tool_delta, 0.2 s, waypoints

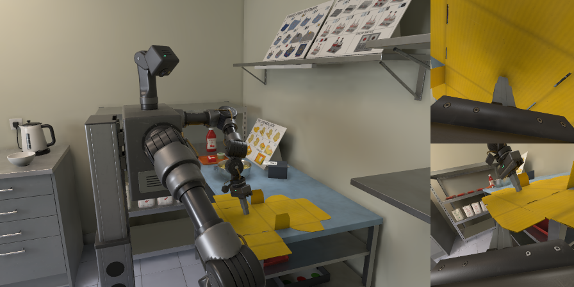R 28 642 949, 7 8 99, 100 0 -7, 0. L 130 614 1169, 25 95 -20, -45 30 84, 0. Base. Camera 1479, 0 25 97, 100 1 0

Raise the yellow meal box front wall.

R523495525503493500501 L501504510499501500500 B500500500
